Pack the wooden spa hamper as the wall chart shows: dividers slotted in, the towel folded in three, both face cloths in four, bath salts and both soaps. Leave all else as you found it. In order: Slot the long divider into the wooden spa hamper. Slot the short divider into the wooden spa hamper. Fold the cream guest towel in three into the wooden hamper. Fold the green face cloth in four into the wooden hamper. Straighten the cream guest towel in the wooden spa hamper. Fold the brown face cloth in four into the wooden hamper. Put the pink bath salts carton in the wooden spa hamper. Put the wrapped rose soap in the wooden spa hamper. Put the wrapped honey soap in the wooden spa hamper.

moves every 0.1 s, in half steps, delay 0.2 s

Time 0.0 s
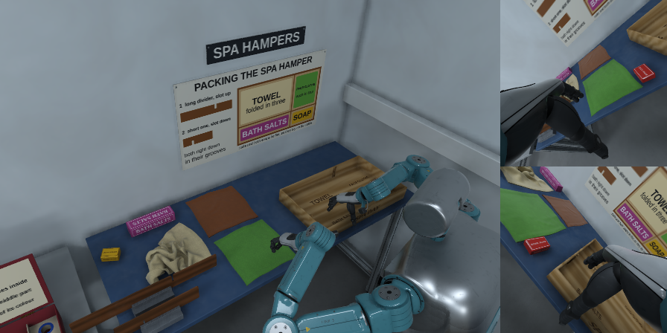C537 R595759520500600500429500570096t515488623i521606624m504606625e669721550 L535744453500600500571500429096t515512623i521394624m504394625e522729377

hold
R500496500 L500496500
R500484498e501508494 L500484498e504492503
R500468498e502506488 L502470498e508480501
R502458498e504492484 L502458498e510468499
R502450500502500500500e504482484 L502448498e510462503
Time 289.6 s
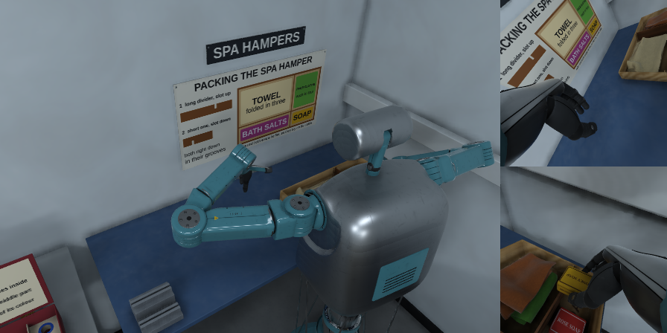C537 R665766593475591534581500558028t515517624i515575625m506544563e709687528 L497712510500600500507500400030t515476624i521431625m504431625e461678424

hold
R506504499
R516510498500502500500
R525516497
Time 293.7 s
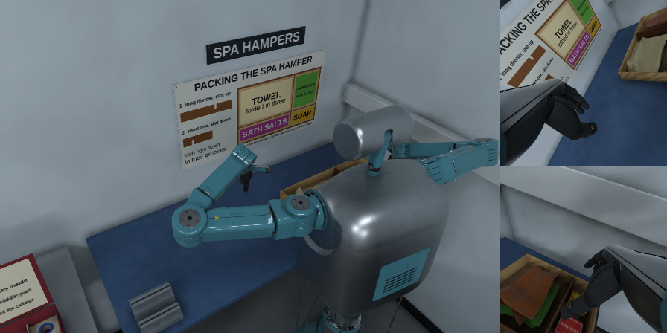C537 R659746593476591535583500556062t515494625i515599626m506544574e710683527 L497712510500600500507500400030t515476624i521431625m504431625e461678424

R486480502
R496494501
hold
hold
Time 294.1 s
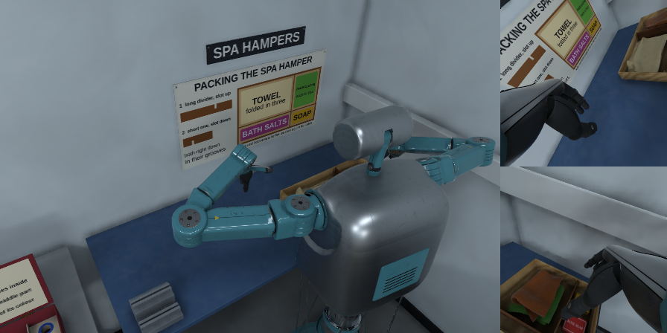C537 R656740594476591535583500556062t515494625i515599626m506544574e709684529 L497712510500600500507500400030t515476624i521431625m504431625e461678424

hold
hold
hold
hold
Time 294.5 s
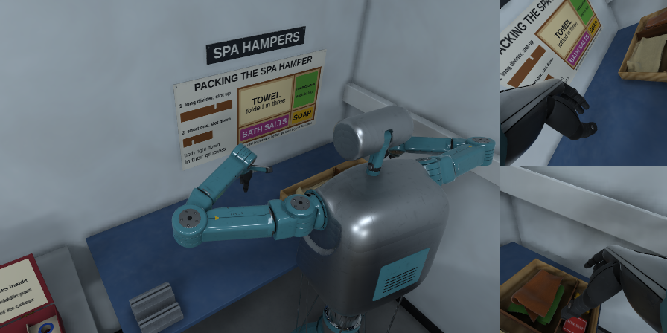C537 R656740594476591535583500556062t515494625i515599626m506544574e709684529 L497712510500600500507500400030t515476624i521431625m504431625e461678424

hold
hold
hold
hold
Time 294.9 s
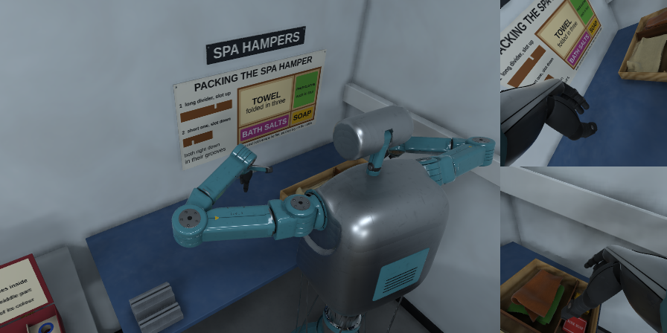C537 R656740594476591535583500556062t515494625i515599626m506544574e709684529 L497712510500600500507500400030t515476624i521431625m504431625e461678424

done
